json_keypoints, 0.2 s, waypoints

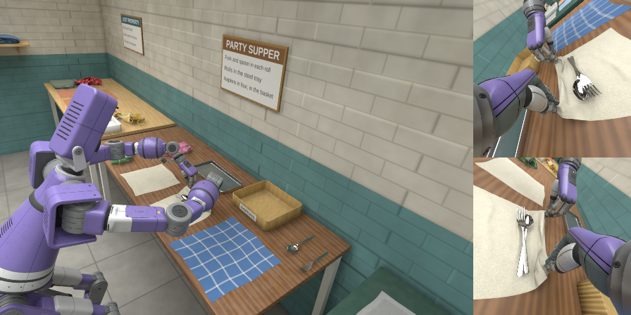R 660 -67 49, 10 0 -100, 37 93 4, 0, tips 13 42 124, 21 48 125, 4 49 125, -13 47 122. L 655 111 53, 10 0 -100, -37 93 -4, 0, tips 11 -42 125, 22 -50 126, 3 -48 126, -12 -47 122. Base. Camera -7 -1060 937, 57 68 -46, 79 -61 7
{"right": {"points": [648.0, -67.6, 168.8, 656.1, -76.4, 49.0, 663.5, -57.9, 49.8], "thumb": [13.0, 42.4, 124.4], "index": [20.7, 48.4, 124.9], "middle": [3.7, 49.5, 125.5], "ring": [-12.9, 46.7, 122.0]}, "left": {"points": [643.1, 111.1, 172.4, 651.1, 119.9, 52.5, 658.5, 101.3, 53.3], "thumb": [11.4, -42.1, 125.4], "index": [22.2, -50.2, 125.6], "middle": [2.9, -48.0, 126.3], "ring": [-12.3, -47.2, 121.9]}, "base": [0.0, 0.0, 0.000]}

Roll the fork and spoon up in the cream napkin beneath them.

{"right": {"points": [647.2, -67.7, 170.8, 655.0, -76.4, 51.0, 662.5, -57.9, 51.8], "thumb": [16.3, 52.7, 120.4], "index": [19.9, 42.1, 122.2], "middle": [4.2, 45.6, 123.5], "ring": [-12.9, 46.6, 122.0]}, "left": {"points": [641.0, 111.0, 174.4, 647.9, 119.9, 54.5, 655.4, 101.3, 55.3], "thumb": [16.0, -56.2, 121.2], "index": [20.4, -41.4, 122.6], "middle": [3.9, -43.2, 124.1], "ring": [-12.3, -47.1, 121.9]}, "base": [0.1, 0.0, 0.000]}
